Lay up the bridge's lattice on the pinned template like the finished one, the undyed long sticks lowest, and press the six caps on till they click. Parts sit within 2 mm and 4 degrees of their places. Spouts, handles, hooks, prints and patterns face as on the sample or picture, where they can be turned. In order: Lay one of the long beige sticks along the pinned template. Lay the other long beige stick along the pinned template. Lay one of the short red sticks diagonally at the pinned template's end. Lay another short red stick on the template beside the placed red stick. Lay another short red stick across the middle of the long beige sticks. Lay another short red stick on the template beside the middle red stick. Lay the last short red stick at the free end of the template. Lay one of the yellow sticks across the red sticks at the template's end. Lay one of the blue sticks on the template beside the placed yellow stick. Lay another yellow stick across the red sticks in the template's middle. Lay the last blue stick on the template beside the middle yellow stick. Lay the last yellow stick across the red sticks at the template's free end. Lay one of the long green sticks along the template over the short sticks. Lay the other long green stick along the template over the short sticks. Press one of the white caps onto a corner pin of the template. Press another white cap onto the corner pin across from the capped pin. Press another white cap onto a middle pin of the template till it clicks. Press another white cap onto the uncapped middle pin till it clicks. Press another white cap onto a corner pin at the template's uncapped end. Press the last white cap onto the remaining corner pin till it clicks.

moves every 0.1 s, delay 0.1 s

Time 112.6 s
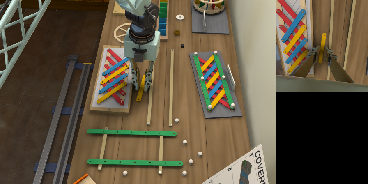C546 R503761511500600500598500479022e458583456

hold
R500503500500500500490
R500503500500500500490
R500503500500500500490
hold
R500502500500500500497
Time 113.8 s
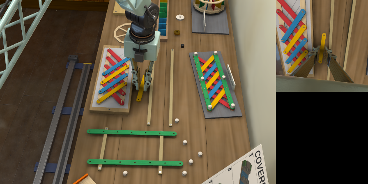C546 R504761511500600500598500479017e458583456

R500491500500501500500
R500479500500503500500
R498469502500507500500
R492463513500511500500
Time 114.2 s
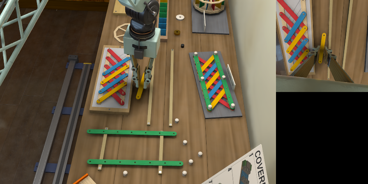C546 R503756511500600500597500476018e457581454

R483466524500514500500
R477477536499516500500
R472490541499517500500
R471499545500517501500
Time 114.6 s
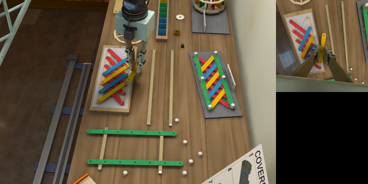C546 R496743522501600500590499456018e449574454

R470501544500517501500
R471502543501516500500
R472505542501515500500
R477509534501512500500
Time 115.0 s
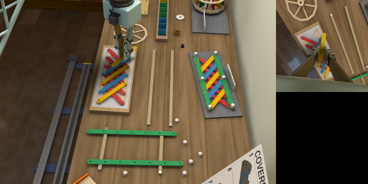C546 R484744540501600499577499436018e441579464

R484514525501508501500
R491515513
R497513505
R500507500502500500500
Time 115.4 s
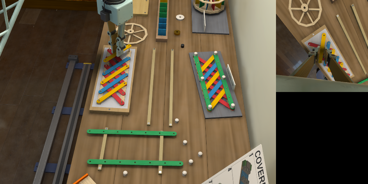C546 R478749550500600498570499429018e437586472

hold
hold
hold
R500501500
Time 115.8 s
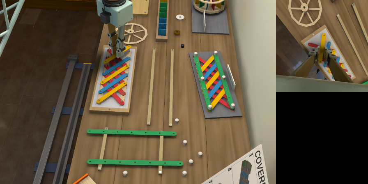C546 R478750549500600500570500429018e437586472

R501503501
R501504501
R500505500
R500506500
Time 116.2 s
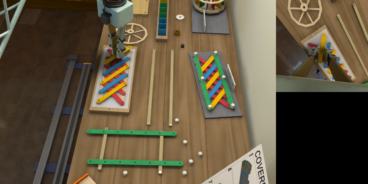C546 R479751550500600500570500429018e438587473

R500507500
R500507500
R500506500
R500505500
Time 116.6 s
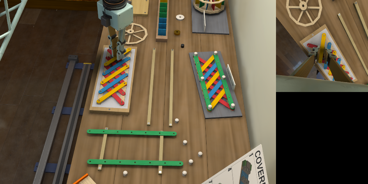C546 R479754550500600500570500429018e438588474

R500504500
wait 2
R500500500
hold
R500500500500500500504
hold
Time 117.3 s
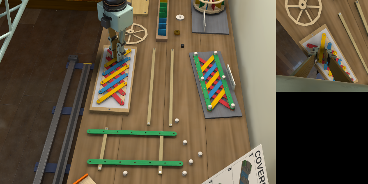C546 R479755550500600500570500429018e439589474

hold
hold
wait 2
R500494500
R500486498
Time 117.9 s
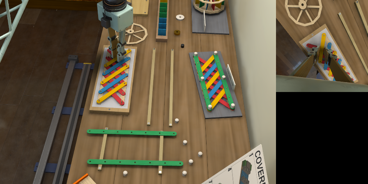C546 R479755550500600500570500429022e439589474

R501476491500502500500
R503472480500505500500
R507477464500509500500
R509487450500513501500
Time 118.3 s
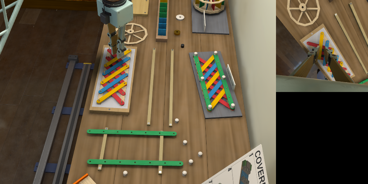C546 R479747546501600500568500426022e437582469

R510496443499514501500
R510499441499514501500
R509500441498514501500
R510500441498515500500
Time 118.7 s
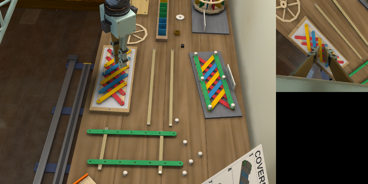C546 R483744524500600502552501415022e440571456

R510500442498515500500
R509500441498515500500
R510500442498514501500
R510500442498514501500
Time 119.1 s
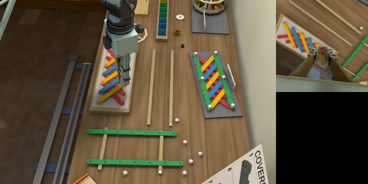C546 R486744499501600502533502406022e444563443

R510500442498514500500
R510501442497515500500
R510502442497515500500
R510505444498514501500
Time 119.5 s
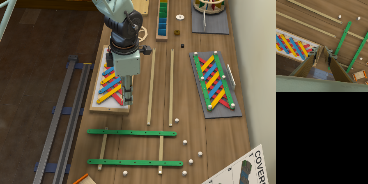C546 R490743475500600502513502401022e448557430

R507511453498511500500
R506516466498507500500
R503519482
R502516493498501500500
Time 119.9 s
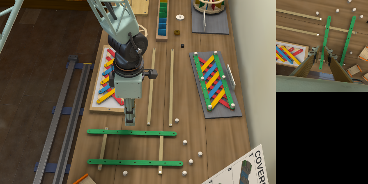C546 R493747455500600502496502400022e454556421

R500509500
R500504501
hold
R500500500
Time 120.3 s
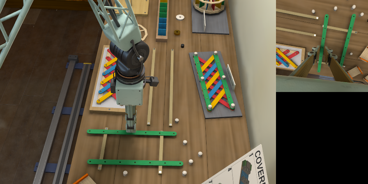C546 R493752454500600501496501400022e457559423

R500501500499500500505
R500505500
R500511500
R500514500
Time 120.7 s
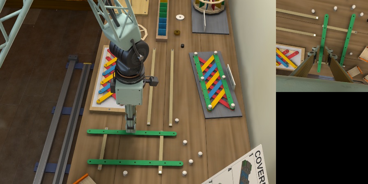C546 R493753454500600500496500400024e458560424

R500514500
R500512500
R500509500
hold
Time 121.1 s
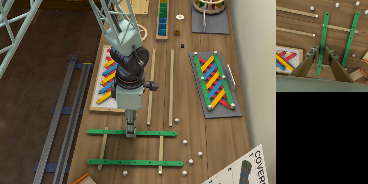C546 R494758454500600500496500400027e461563427

hold
R500500500
hold
R500501500500500500490
R500500500
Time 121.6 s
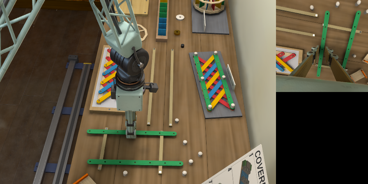C546 R493759454500600500496500400027e462564428

hold
hold
R500500500500500500497
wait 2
R500494500
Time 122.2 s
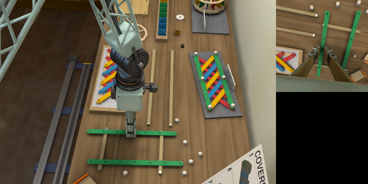C546 R493759454500600500496500400018e462564428

R500486500500499500500
R500476501500494500500
R500470505500489500500
R499471513500484500500
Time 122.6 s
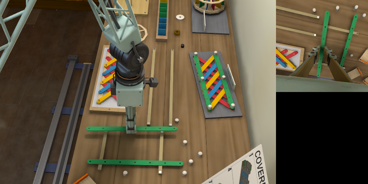C546 R494752454500600500501500400018e458561425

R497477522500481500500
R497487530500480500500
R497493533500479501500
R497497535500479501500
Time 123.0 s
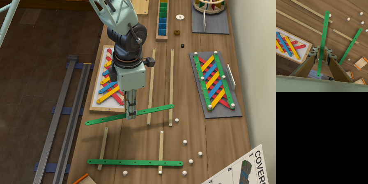C546 R492744464501600500528500404018e451556425

R497499534500480500500
R496500534501480500500
R496501534501480500500
R496501534501480500500
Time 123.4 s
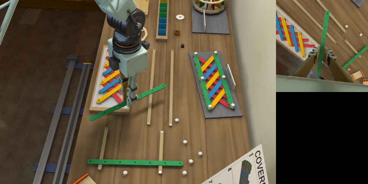C546 R491743478500600499555499417018e448558432

R496500535501480500500
R497500534502480500500
R497501534502480500500
R496500534501480500500
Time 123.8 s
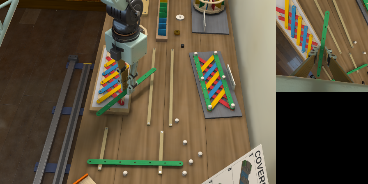C546 R490744492500600499577499436018e446562440

R496500535501480500500
R497500535501480500500
R497500534501479500500
R497501534502480500500
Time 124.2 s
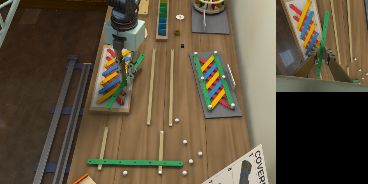C546 R489743507500600499592499461018e444567447

R496504533502481500500
R496509532501483500500
R497513529501486500500
R499516518
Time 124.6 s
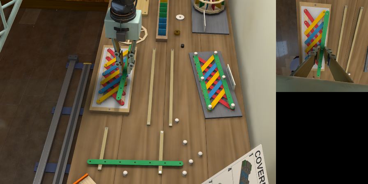C546 R487746520500600499599500487018e443572455

R500514506502498500500
R499508500
hold
hold
